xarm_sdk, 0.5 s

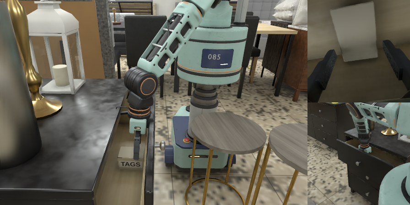R 599 -347 583, 0 -7 -100, -100 0 0, 72. Camera 1182 -287 1023, -91 -1 -42, -1 100 1
arm.set_servo_cartesian([598.6, -346.8, 583.0, -179.8, -3.9, -90.3])
arm.set_gripper_position(766)

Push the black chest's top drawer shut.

arm.set_servo_cartesian([598.4, -342.3, 641.2, -180.0, -3.4, -90.3])
